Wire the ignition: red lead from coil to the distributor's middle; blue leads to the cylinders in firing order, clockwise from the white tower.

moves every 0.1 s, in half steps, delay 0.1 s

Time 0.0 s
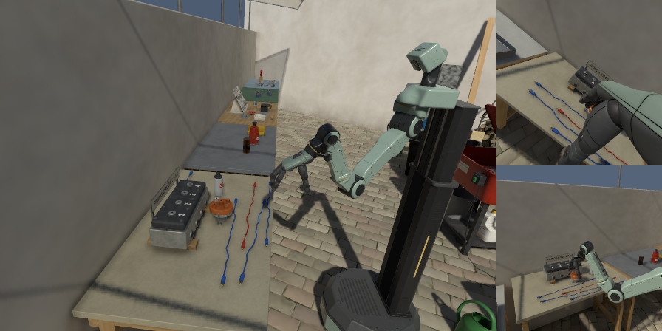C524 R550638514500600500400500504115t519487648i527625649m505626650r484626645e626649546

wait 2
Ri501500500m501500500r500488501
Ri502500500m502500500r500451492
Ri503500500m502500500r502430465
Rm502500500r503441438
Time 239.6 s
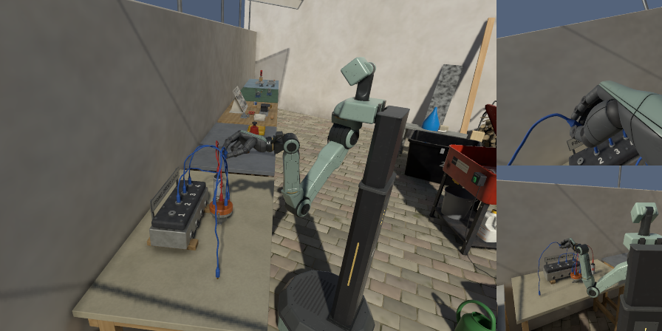C524 R485605524424541449435462566010t520539649i531568651m508568650r486552568e568679549

R506510526
hold
R501500502
hold
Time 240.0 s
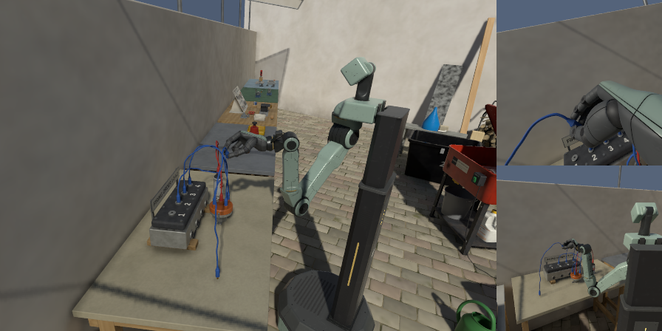C524 R486607528426543449434464566010t521539649i532568650m508569650r486552568e567680552

R500500500
hold
hold
R503524505499500498500
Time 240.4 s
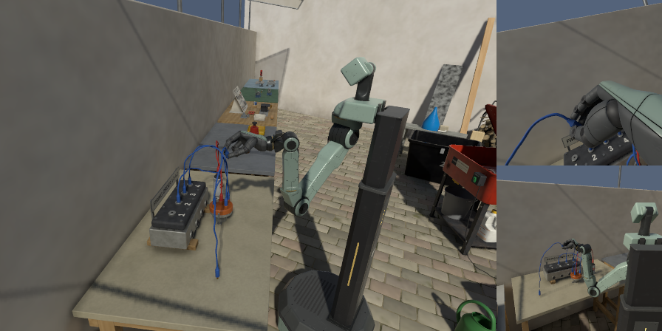C524 R486607528426544449434464566010t521539649i532568650m508569650r486552568e567680552

R506550508499498498500
R509572514498494496500
R511588519498492492500
R514598524499490489500
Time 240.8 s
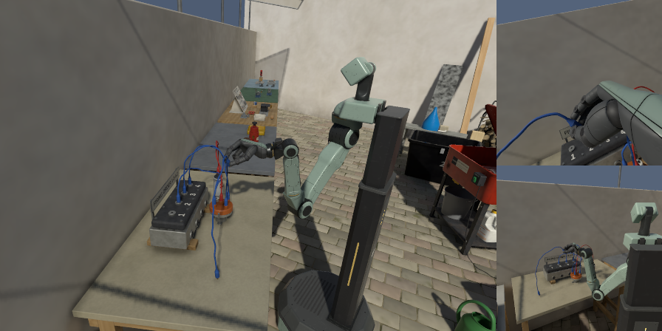C524 R487619530428545447431466564010t521539649i532568650m508569650r486552568e573686558

R515598526499488489500t502516496i498491497m499494498
R515598533498488490500t502517495i497490497m499493497
R516596539498488492500t502519494i497489496m499492496
R518592547497486495500t503520493
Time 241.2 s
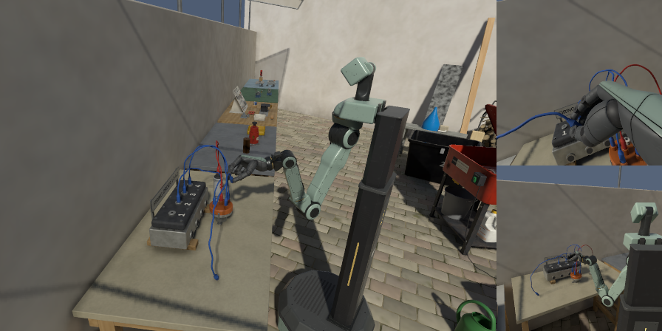C524 R491641536437550440423472558010t520539649i531568651m508569650r486552568e588698573

R520588552497486495500
R522586560496484495500
R522582565495482498500
R520570566494482501500
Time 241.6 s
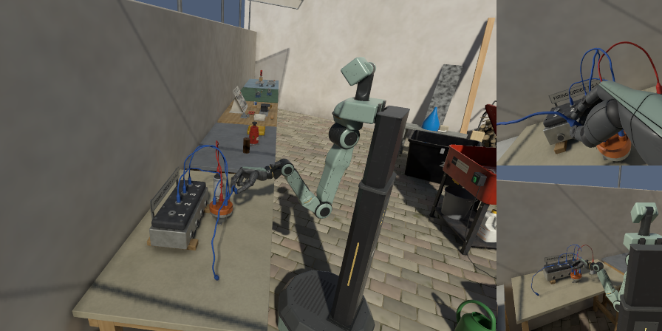C524 R496663550448550431415476547010t520539649i531568651m508568650r486552568e613705589

R519558564495484503500
R518552562495484503500
R519548560495484503500
R518544562495484503500
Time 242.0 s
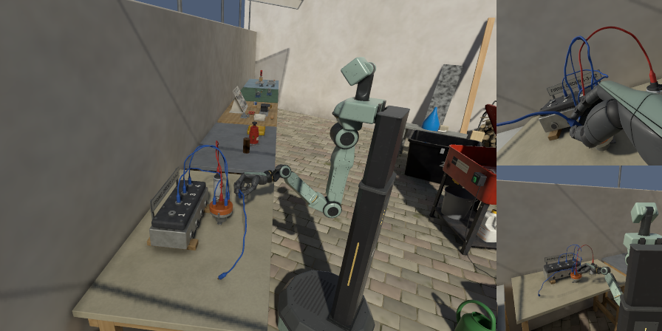C524 R500673562455546424411476539010t520539649i531568651m508568650r486552568e623705591

R518542567495484503500
R519542568492482502500
R516542576490482502500
R512544587490480502500
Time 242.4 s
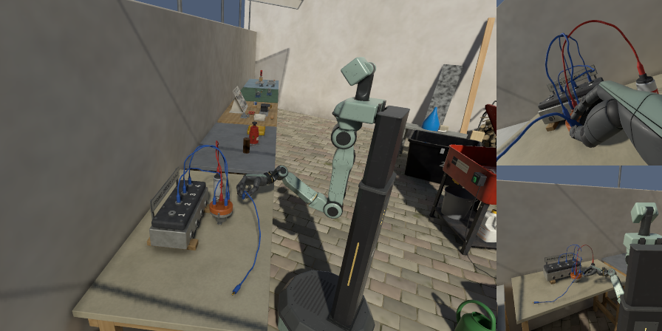C524 R504682577464541416407476528010t520539649i531568651m508568650r486552568e626705590

R493534585487482501500t502520494
R463514572486484498500
R437488541484486494500
R421464497481488493500
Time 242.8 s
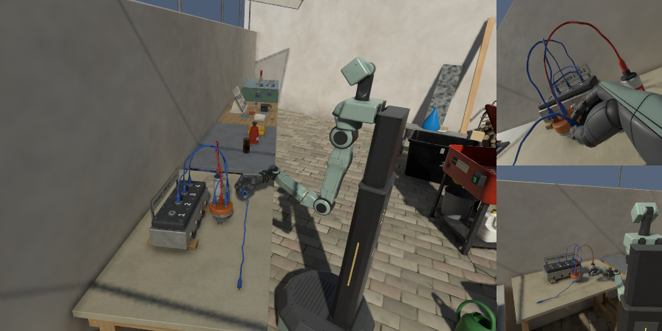C524 R500687594475531408404478519010t520539649i531568651m508568650r486552568e615705596

R416452467479492492500
R420448456477496489500
R421452453477498489500
R421458453475498490500
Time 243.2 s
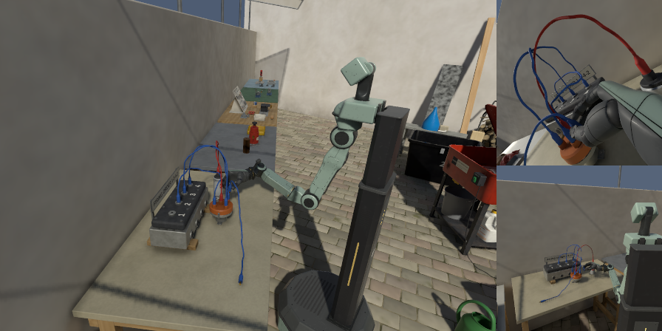C524 R483677587483517403402488515010t520539649i531568651m508568650r486552568e598702603

R431478457477498489500
R445504464480500490500
R464520475486500493500
R486528489
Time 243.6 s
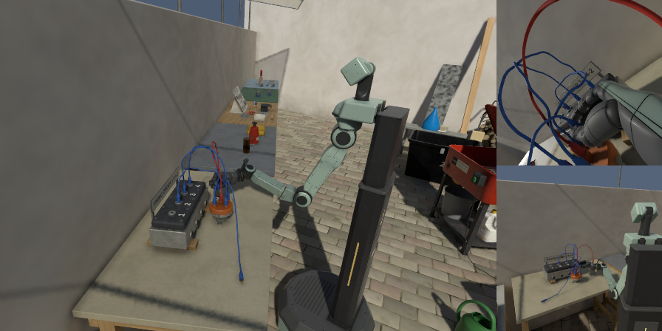C524 R469673578486502401401497514010t519539649i531568650m508569650r486552568e587698604

R497522499499502498500
R500510500
hold
hold
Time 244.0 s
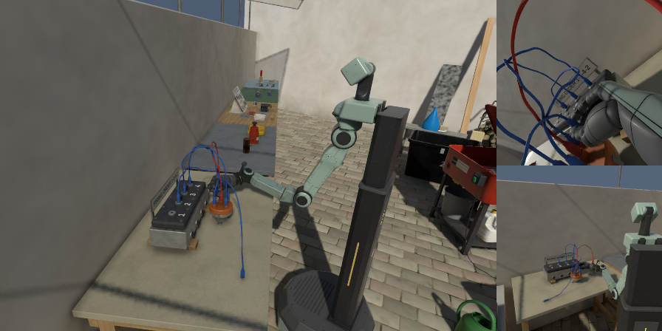C524 R469677578485501401401498515010t519539649i531568650m508569650r486552568e587698603

hold
hold
R502508499499498498500
R502516499498498496500
R502516499
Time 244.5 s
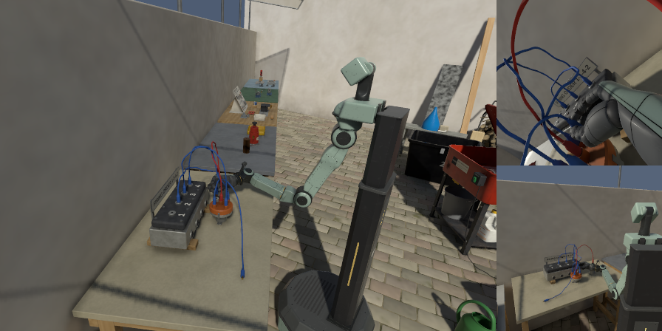C524 R469677578486501401401499514010t519539649i531568650m508569650r486552568e587698603

R500512500
R500510500
R500508500
hold
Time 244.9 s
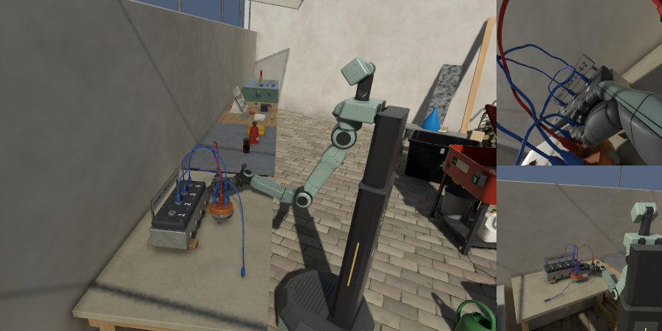C524 R469680578486501401401500514010t519539649i531568650m508569650r486552568e587698603

R499506498
hold
hold
hold
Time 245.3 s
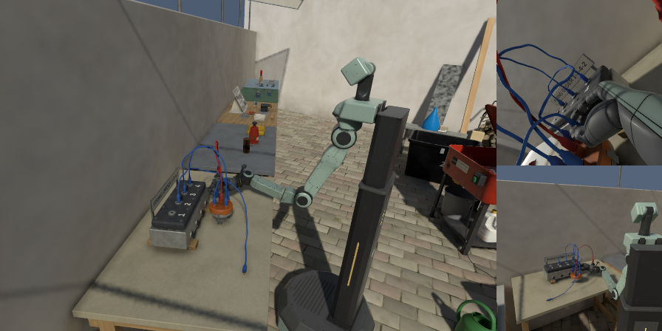C524 R469681578486500401401500514010t520540649i531568650m508569650r486552568e587698603

hold
hold
R502508499t503524491i497487495m500490496
R504516498t504535485i496481492m499484493
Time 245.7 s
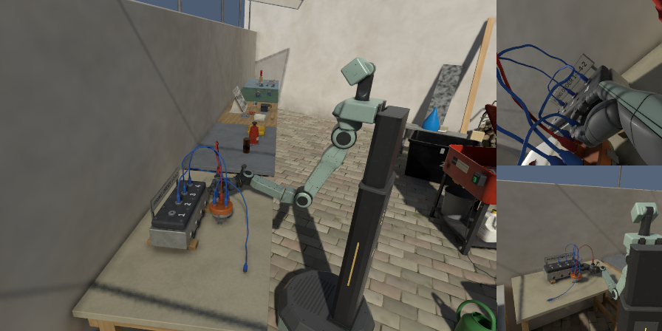C524 R469681578486500401401500514010t520540649i531568650m508569650r486552568e587698603

R503526496t505538483i496479491m499482491
R501532497
hold
R500518496i493480491m498480489
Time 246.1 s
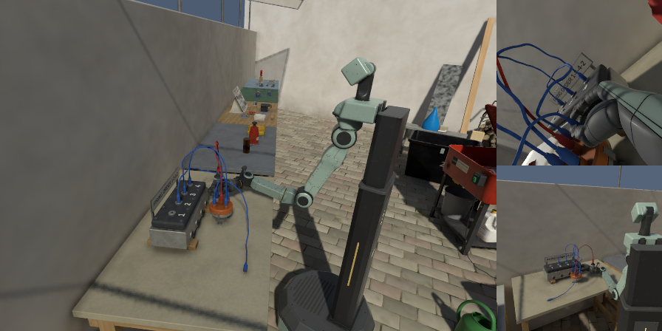C524 R469683578486500401401499514009t521541648i534568650m509569651r486552568e588698603

R500516496
hold
hold
R500520496t501538482i496478490
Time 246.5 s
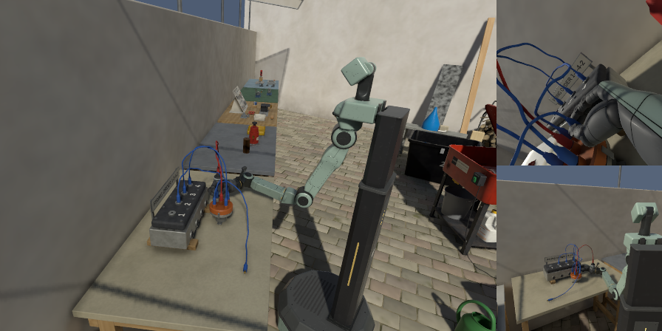C524 R469684578486500401401499514009t523541648i531569651m513569650r486552568e588699603

R500526496t501539481m494479488
Rt501540481i495477490m494480489
R500520496t501539481m497479488
hold
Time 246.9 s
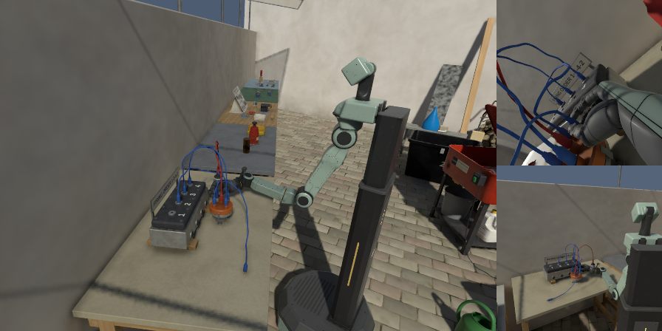C524 R469684578486499401401499514009t525542648i531570651m505569650r486552568e588698603

hold
hold
R502516495501498497500
hold
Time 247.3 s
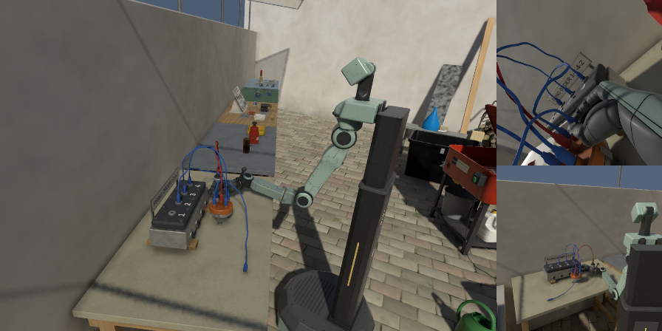C524 R469684578485500401401499515008t527542648i527570651m507569650r486552568e588699603

hold
R503506496t498535484i500477490m500481490
R502500499t497525490i501482493m500487493
R500498500t499509497i500494498m499495498
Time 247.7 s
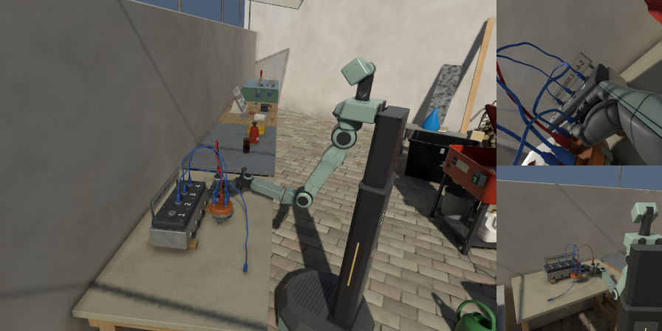C524 R469684578486500401401499514008t527542648i527570651m508569650r486552568e588699603

Rt500501500i498501500m498500500
R502498499t500501500m499501500
Rt500501500i499501500
Rt500501499i499501500m499500499
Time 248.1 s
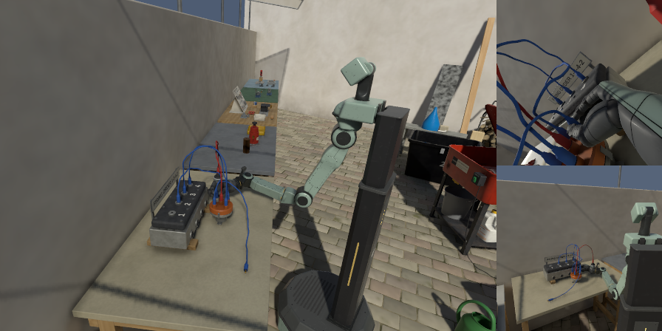C524 R469684578486500401401500514013t527539649i527571651m508571651r486552568e587698603

Rt500499499i499503500m499502499
Rt498495499i500508499m500507499r500498503
Rt495494500i502506499m501508500r500497507
Rt494495500i503503499m501504500r500497508
